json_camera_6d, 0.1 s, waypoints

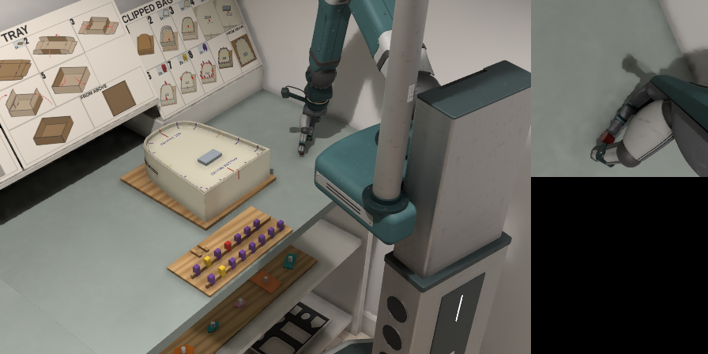R 106 -82 2047, -17 98 15, 11 -13 99, 15, tips 20 9 124, 20 38 112, 5 40 64. Base. Camera 1979, 1 -80 -60
{"arm": {"position": [0.106, -0.082, 2.047], "rotation": [-0.980, -0.179, 0.083, 0.107, -0.130, 0.986], "gripper": 0.015, "thumb": [0.020, 0.009, 0.124], "index": [0.020, 0.038, 0.112], "middle": [0.005, 0.040, 0.064]}, "base": [0.000, 0.000, 0.000]}

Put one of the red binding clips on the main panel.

{"arm": {"position": [0.106, -0.082, 2.047], "rotation": [-0.980, -0.182, 0.081, 0.106, -0.130, 0.986], "gripper": 0.015, "thumb": [0.021, 0.009, 0.124], "index": [0.020, 0.038, 0.112], "middle": [0.005, 0.040, 0.064]}, "base": [-0.001, 0.000, 0.000]}
